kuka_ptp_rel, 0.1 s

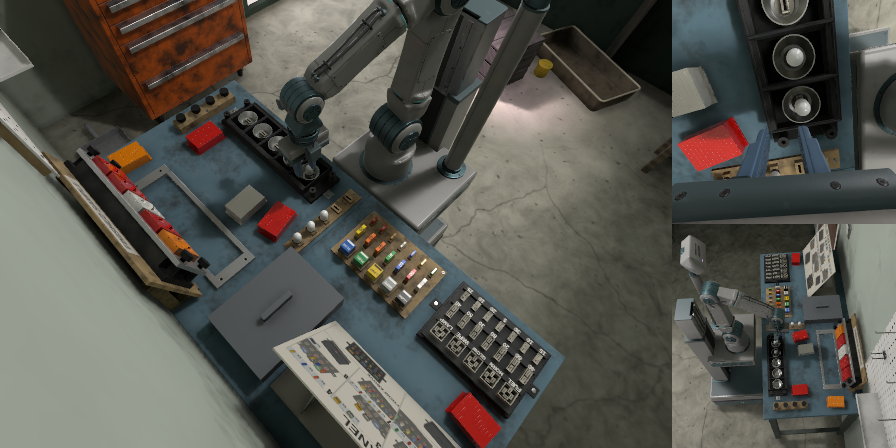R joints 10 -11 -1 131 -1 60 -95, 340 -58 93, -1 -1 -100, -100 10 1, 32. Torso joints 368. Base. Camera 713 377 873, -36 -30 -88, -71 70 5

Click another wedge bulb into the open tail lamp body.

PTP_REL {A1 -1.54, A2 1.14, A3 2.28, A4 -0.78, A5 0.38, A6 -0.35, A7 3.61}
